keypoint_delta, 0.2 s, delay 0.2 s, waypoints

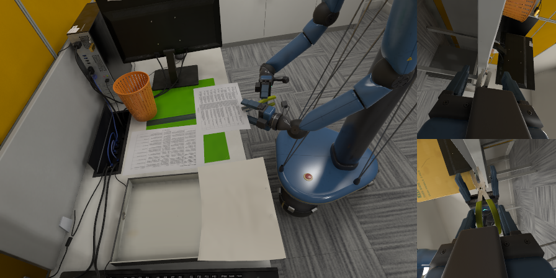R 162 694 767, -22 1 -98, 4 100 0, 53. L 76 685 715, -81 3 59, -2 -100 2, 76. Base. Camera 1436, -9 76 64, 99 11 0

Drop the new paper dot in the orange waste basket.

R501500501499494500499505499 L532498491484504479488504477 B500500500
